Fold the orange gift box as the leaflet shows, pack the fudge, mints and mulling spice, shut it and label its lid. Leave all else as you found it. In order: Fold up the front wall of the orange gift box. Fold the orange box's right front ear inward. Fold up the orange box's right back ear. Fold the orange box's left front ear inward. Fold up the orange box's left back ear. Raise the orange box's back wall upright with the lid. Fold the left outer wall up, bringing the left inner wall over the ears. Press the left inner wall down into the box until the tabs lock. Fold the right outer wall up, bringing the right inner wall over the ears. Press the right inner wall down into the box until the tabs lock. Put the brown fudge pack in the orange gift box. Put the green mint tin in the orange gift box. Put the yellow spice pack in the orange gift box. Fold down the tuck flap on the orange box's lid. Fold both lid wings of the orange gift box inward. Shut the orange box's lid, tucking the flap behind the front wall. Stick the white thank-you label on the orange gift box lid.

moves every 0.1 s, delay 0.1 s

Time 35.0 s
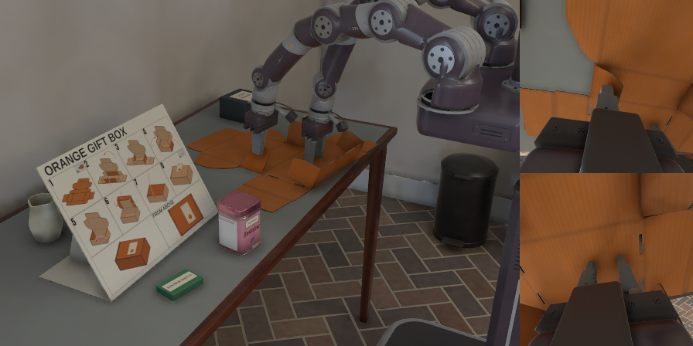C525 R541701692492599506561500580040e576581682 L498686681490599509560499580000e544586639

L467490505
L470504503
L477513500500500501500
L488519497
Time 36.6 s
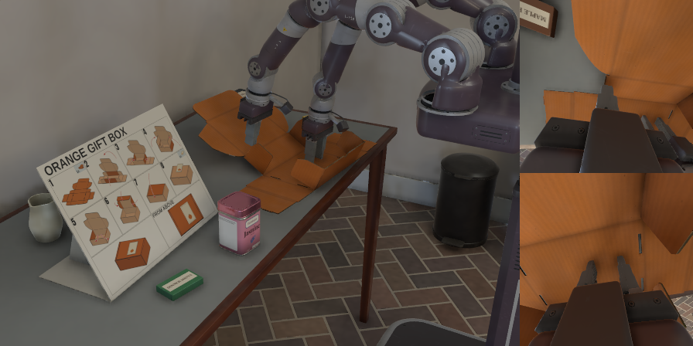C525 R542701692492600506560500580040e577581682 L496681673485598512560500580000e542573636

L523510483501499501500
L521514485501500501500
L518516486501500501500
L513518489501500501500
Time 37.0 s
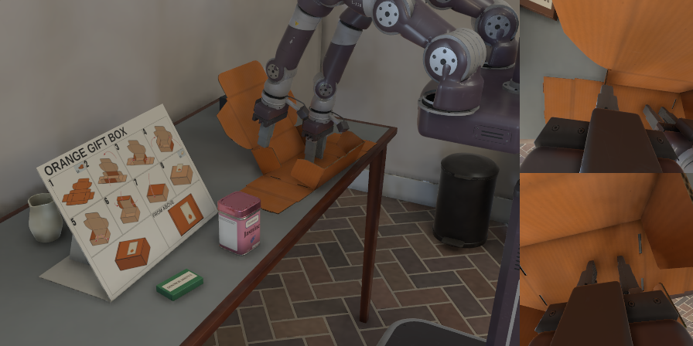C525 R542701692492599506560500580040e577582682 L505680667480597516560499580000e545565634

L509518493
L504517496
hold
hold
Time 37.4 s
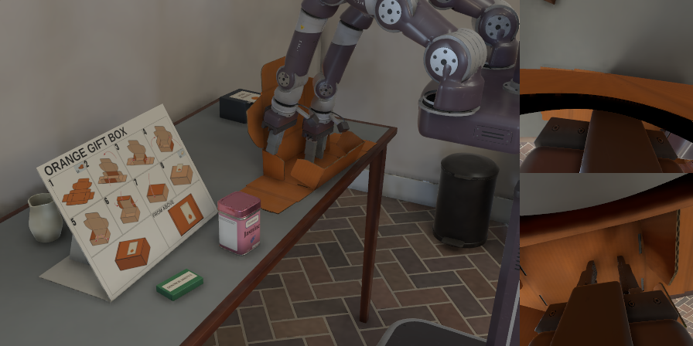C525 R542701692492599506560500580040e577581682 L509683663479596517560499580000e545565634

hold
R501498500498499502508
R502487500496497503500
R502473500498497504500
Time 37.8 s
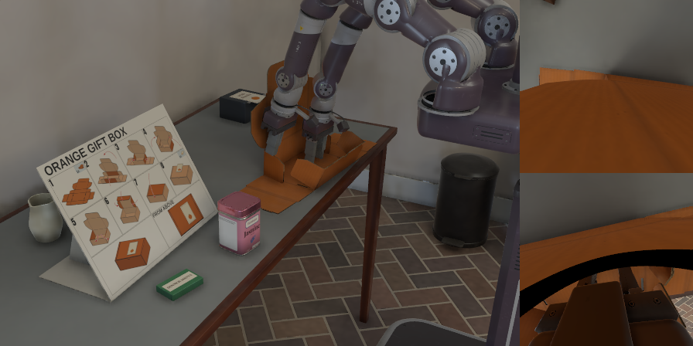C525 R542700691491600504559502581048e577579684 L509683663479596516560499580000e545565634

R503464500500499506500
R505459499501500507500
R509458500501500507500
R517461501502500508500
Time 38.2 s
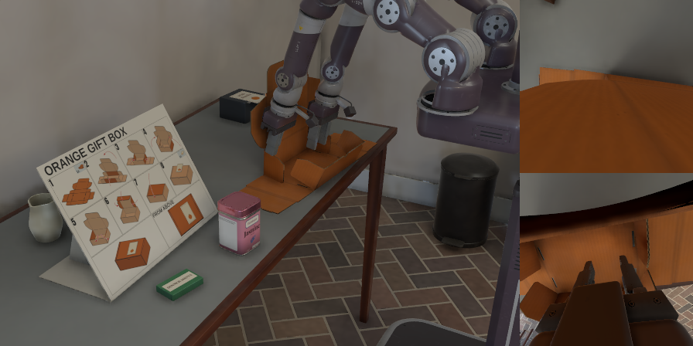C525 R544684691482598504557508582048e584562683 L509683663479596516560499580000e545565634

R524468503503500509500
R528480511506500508500
R529491520510501506500
R525506525512502505500
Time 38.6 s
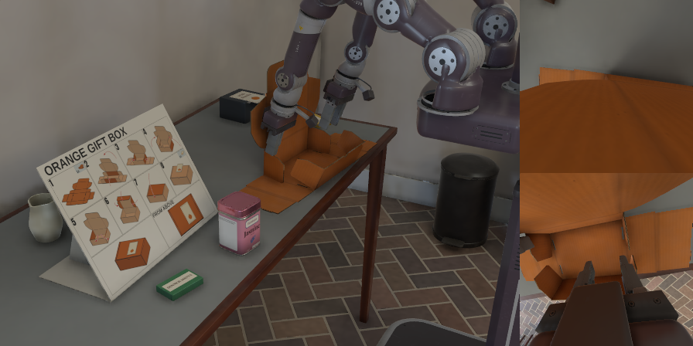C525 R554673694469595510556509583048e592552684 L509683663479596516560499580000e545565634

R519521524513502505500
R508533518510502504500
R498538511506501503500
R493535507
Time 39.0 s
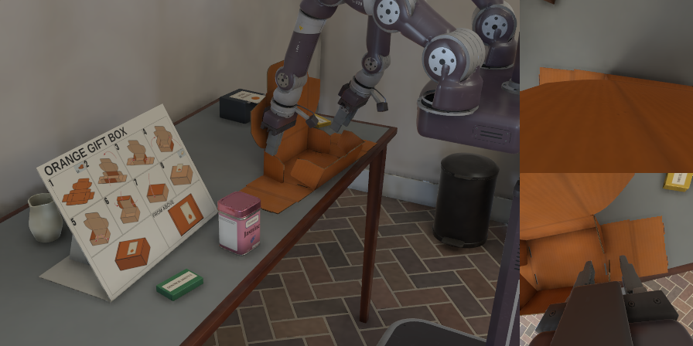C525 R560680702464590524557501582048e589559686 L509683663479596516560499580000e545565634

R493527505
R495516503
R498507501
hold
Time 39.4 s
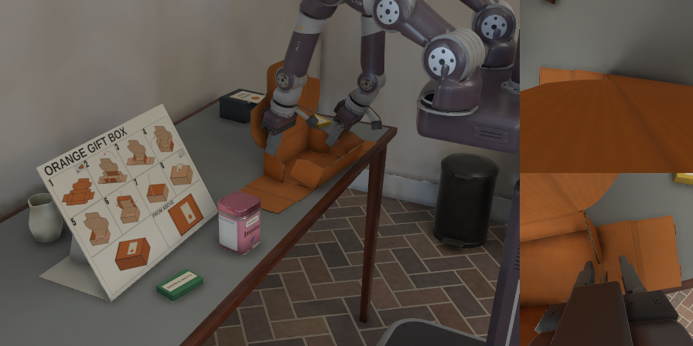C525 R557692705463589526557500582048e584571688 L509683663479596516560499580000e545565634

hold
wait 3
R499500499
hold
hold
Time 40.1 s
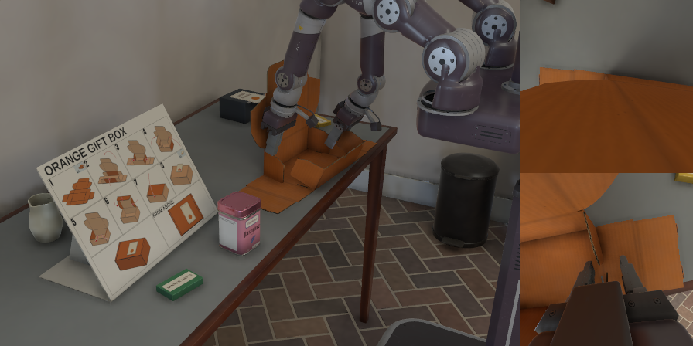C525 R557693705463589526557500582048e584572688 L509683663479596516560499580000e545565634

R499499497500500500460
R499499495500500500460
R499500495500500500467
R498500495
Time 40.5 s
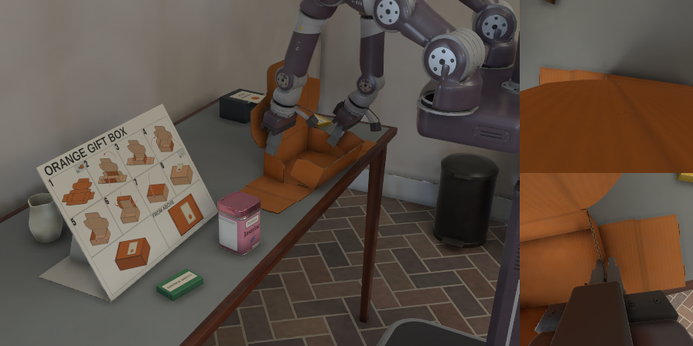C525 R557692704463589526557500582007e584572687 L509683663479596516560499580000e545565634

hold
hold
R500502500500500500497
R499505501
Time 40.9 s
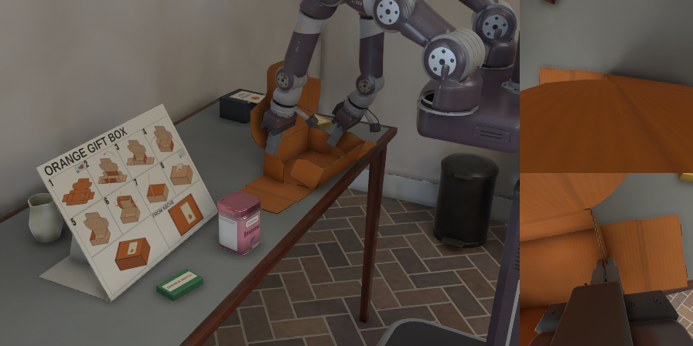C525 R556692703463589526558500582007e583572686 L509683663479596516560499580000e545565634

R497510501
R496515502
R497518503
R498521503
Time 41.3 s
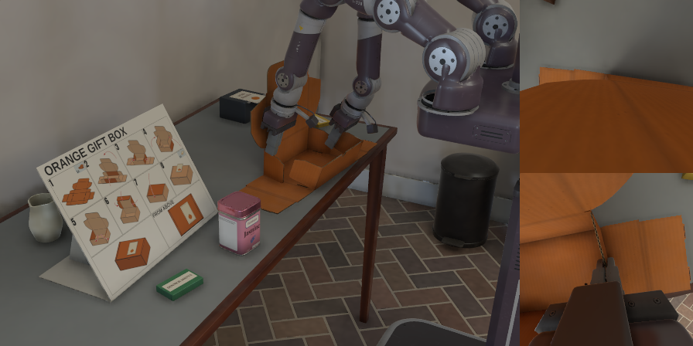C525 R555694703464589526558499581006e582573686 L509683663479596517560499580000e545565634

R496525504
R498502502500500500500 L498502502
L498501502500500500500
hold
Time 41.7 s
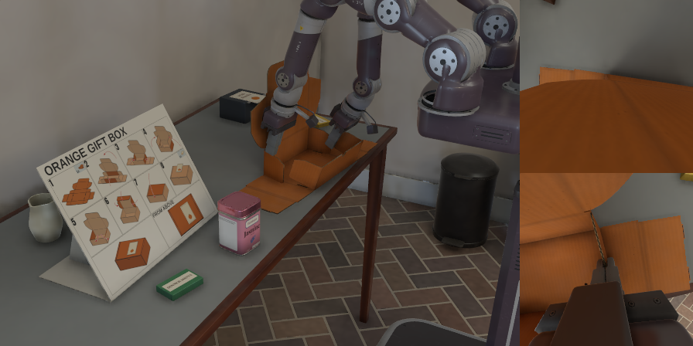C525 R554694704464589527558499581006e582574686 L509683663479596517560499580000e545565634

L500502500500500500500
hold
hold
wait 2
R500505501499499500500
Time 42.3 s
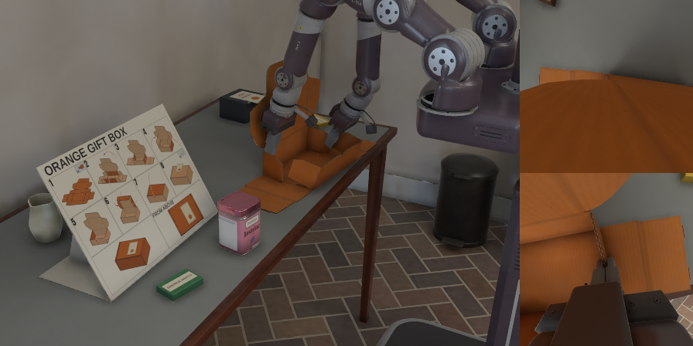C525 R554694704464589527558499581006e582573686 L508683663479596517560499580000e545565634

R499508502498499500500
R499511502
R498514503
hold
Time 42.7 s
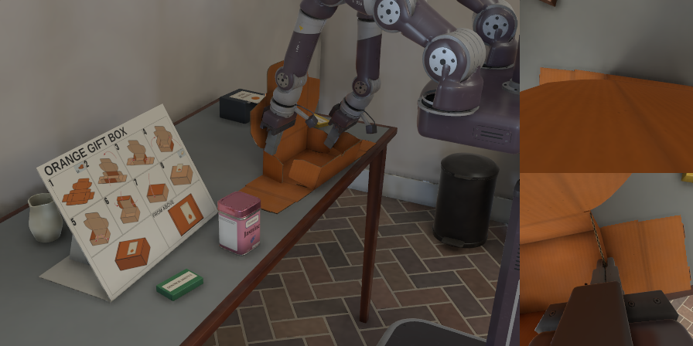C525 R554694704464589527558499581006e582574687 L509683663479596517560499580000e545565634

R498515502
hold
hold
R500509502499499500504
R501504501
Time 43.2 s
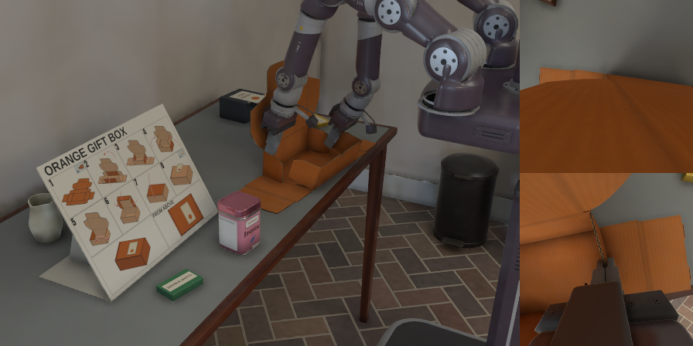C525 R554694704464589527558499581006e582574687 L509683663478596517560499580000e545565634

R501503501
hold
R500500499 L501502500
R499504499
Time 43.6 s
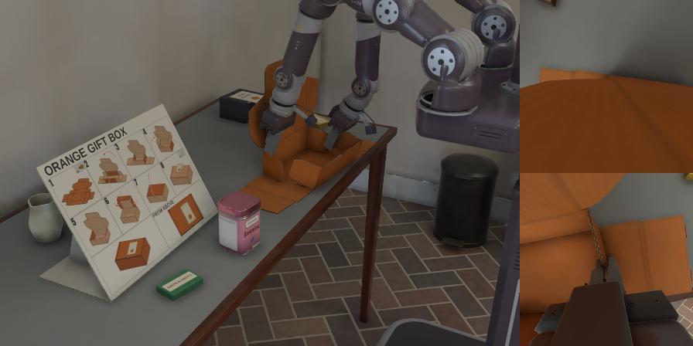C525 R554695705464590526558500582010e583574687 L508683663479596516560499580000e545564634

R498508501
R498509502
R500511501
R501513501
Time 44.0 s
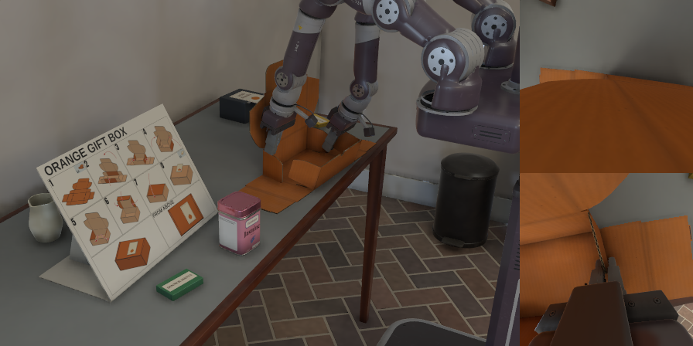C525 R552697705464590525557500582010e582577688 L508683663479596517560499580000e545564634

R502515500
R503516500
hold
R499499500500500500500 L500499500
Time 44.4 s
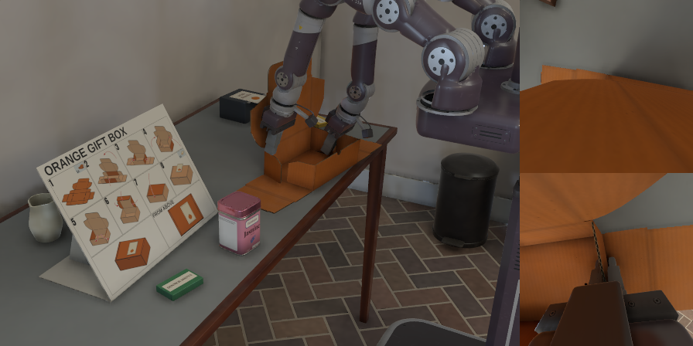C525 R552700705465591524558500582011e581578688 L509683663479596517560499580000e545565634

R499499500500500500500
R499499501
hold
hold
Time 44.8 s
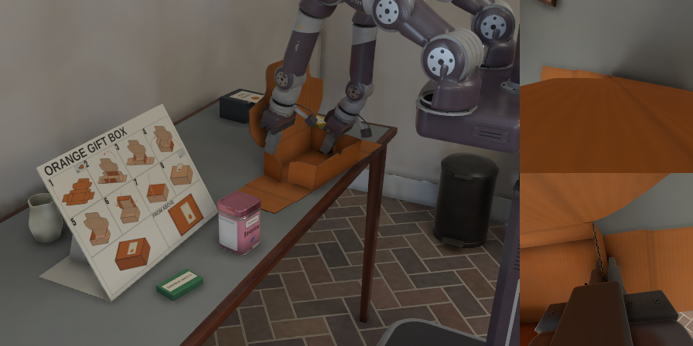C525 R552699705466591524558500582010e581578688 L508683663479596517560499580000e545564634

hold
R501502499500500501490
R501503499 L501500500
R501504500 L501498498
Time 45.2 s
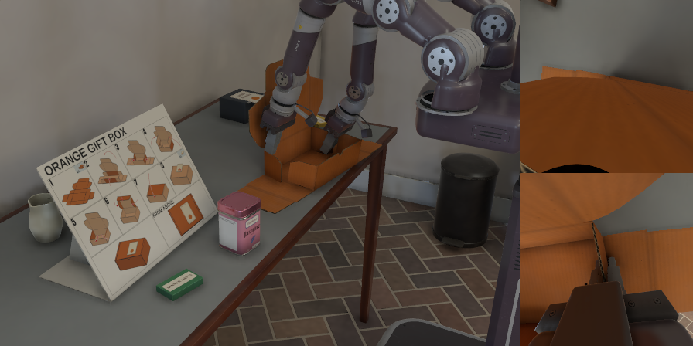C525 R552699705465591524558501582009e581578688 L508683663479596517560499580000e545564634

R502505500 L501495496499501499500
R502506500500500500500 L501492491498501498500
R502508500 L501493484497500497500
L502500475496500497500
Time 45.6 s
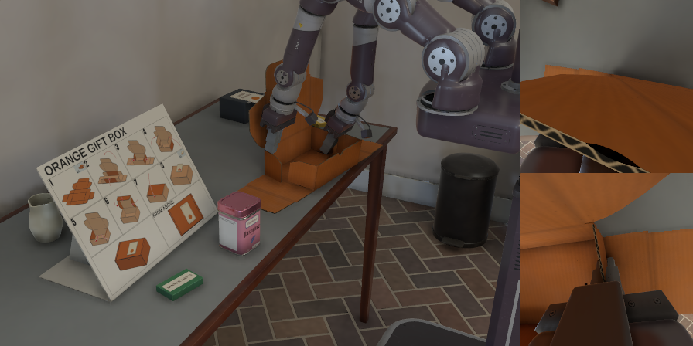C525 R552700705465591524558500582006e581578688 L509681661480597516561499579000e545562633

L503510468496500497500
L507525468495500496500
L513533476496500495500
L521526501
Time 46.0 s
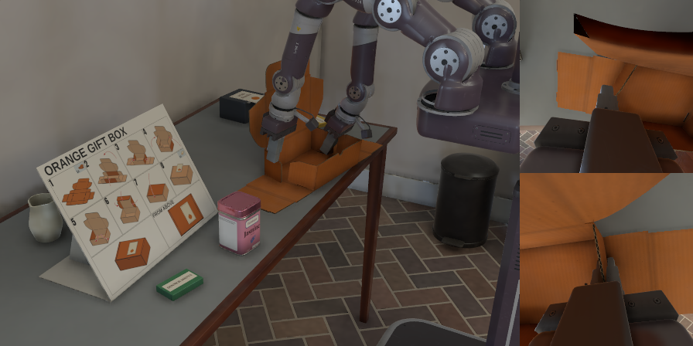C525 R552700705465591524557500582006e581579689 L511687648486599509561501579000e540567628

L528513524500500498500
R502508500 L526504531
L519500524
L505500505
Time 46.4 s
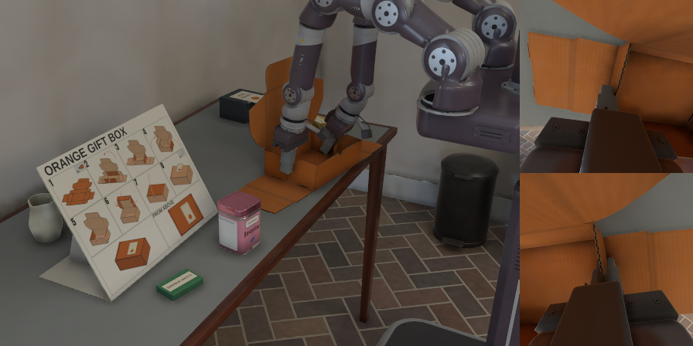C525 R552700705465591524558500582006e581579688 L521693656489599508561500579000e546569637

L491500485499500499500
L480501470498500499500
L474502463498500499500
L472503460497500498500
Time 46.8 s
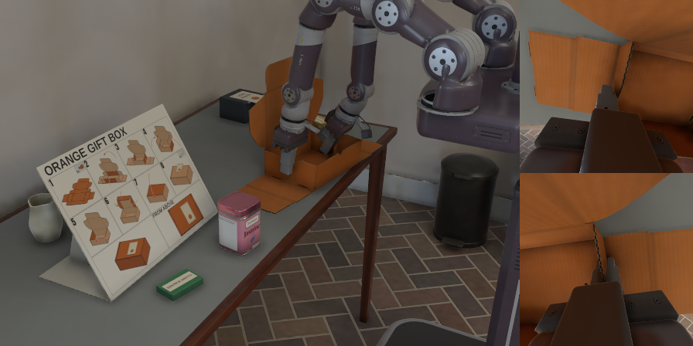C525 R552700705465591524558500582006e581579688 L518693650490599507561500579000e542570632

L472503459
L471503459498500499500
L471504460497500498500
L473506462
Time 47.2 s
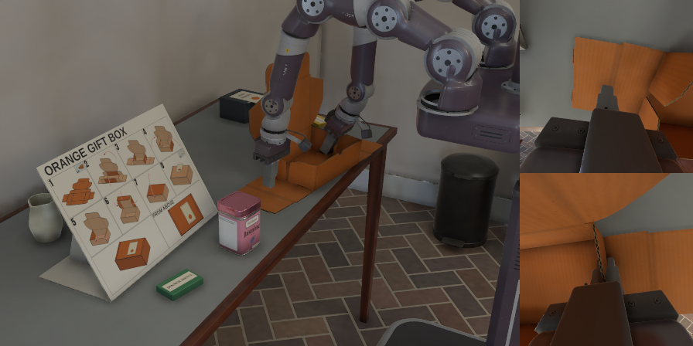C525 R552700705465591524558500582006e581579688 L504695631493600504561501579000e532573617

L475508466498500499500
L483512476
L492516487
L498514495
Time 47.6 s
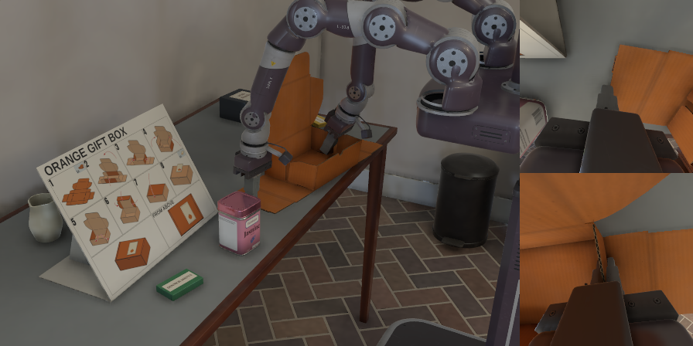C525 R552700705465591524558500582006e581579689 L495700619495600502561501579000e528580609

L500509499
hold
L500503500499500500500
hold
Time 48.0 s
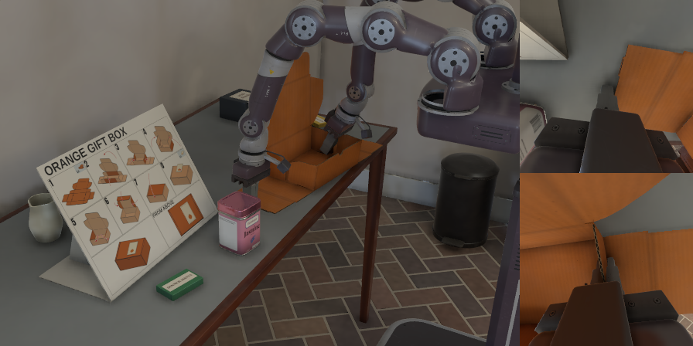C525 R552700705465591524558500582006e581579688 L495702618495600502561501579000e527582609

hold
L504502504
L507501507500501501500
L507500508
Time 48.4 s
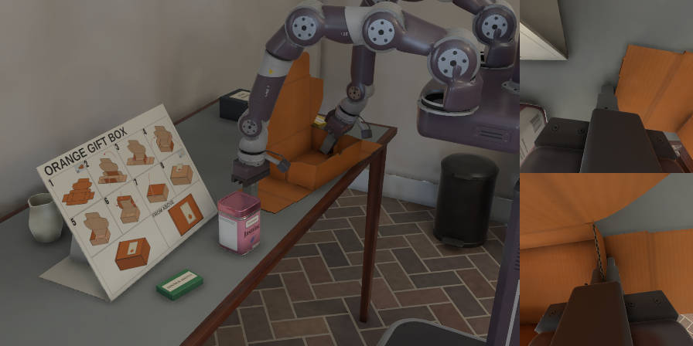C525 R552700705465591524558500582006e581579689 L495702618495600501561502579000e527582609

L505500505500501500500
hold
hold
L503496503503500497500
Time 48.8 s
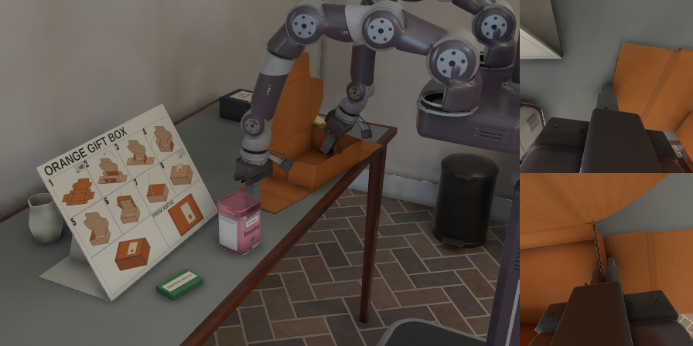C525 R552700705465591524558500582006e581579689 L496702620494600501562503578000e528581611

L504492504506500495500
L505487506510500492500
L508483508513500489500
L510481511515501488500
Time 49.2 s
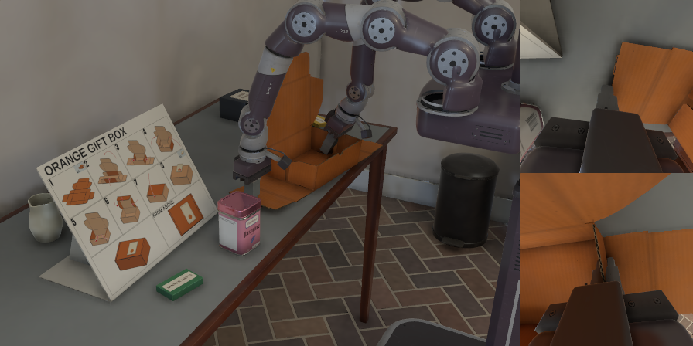C525 R552700705465591524558500582006e581579689 L497699620501600509562493578000e527579607

L513482515516501488500
L516485519515501488500
L519489522515501488500
L518493522515500488500
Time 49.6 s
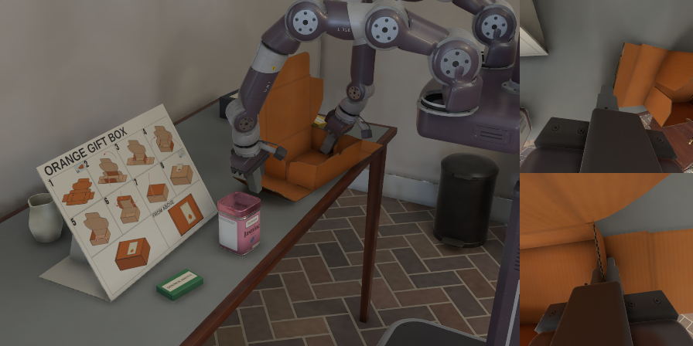C525 R552700705465591524558500582006e581579689 L501691626518593532558464573000e526578601

L517496521514500489500
L514501518509500493500
L513507516
L509519512
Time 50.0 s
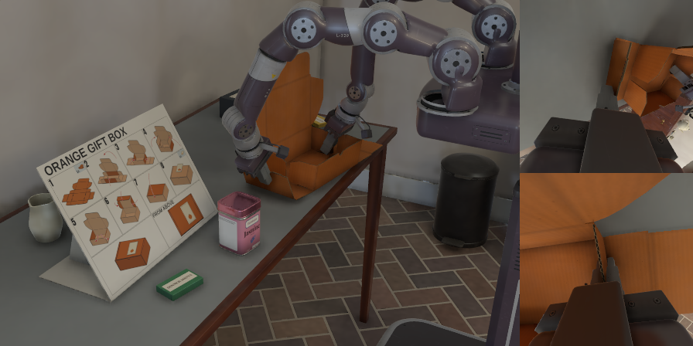C525 R552700705465591524558500582006e581579689 L506690632529585545552447567000e526581601

L505526507501501499500
L505515505
L506497507
L508482512499499501500
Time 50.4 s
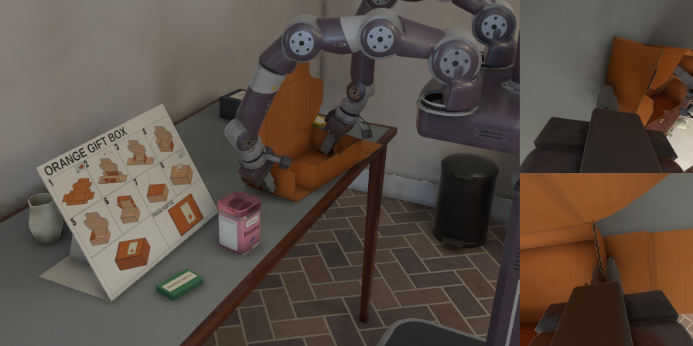C525 R552700705465591524558500582006e581579689 L509697636530584546552445565000e525587603

L510474516498500502500
L512472520496500503500
L513473523494500505500
L514476525491500508500
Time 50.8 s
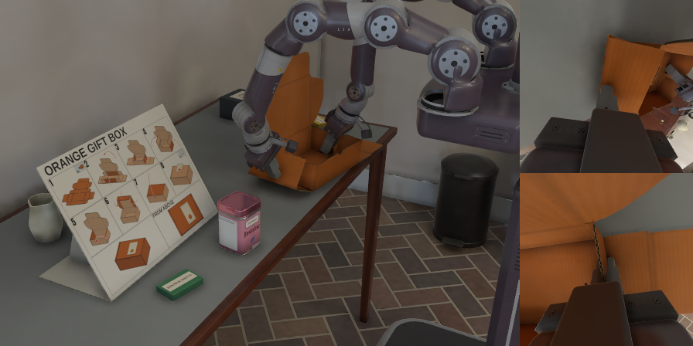C525 R552700705465591524558500581006e581579689 L512688641528586543554449567000e528577607

L513479525489500509500
L509487517493499506500
L503495508
L500499502500500500500
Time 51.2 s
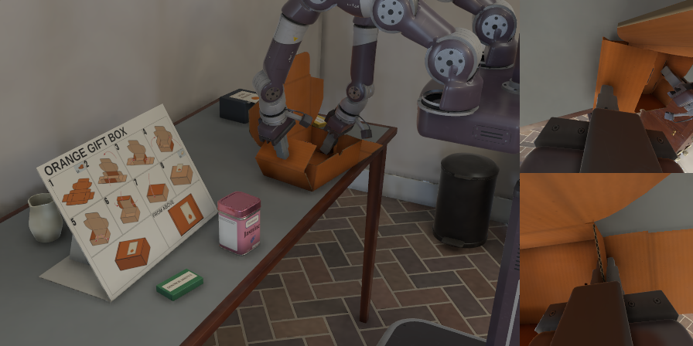C525 R552700705465591524558500581006e581579688 L517679649518593532558464573000e536564617

hold
hold
hold
L496505499505500496540
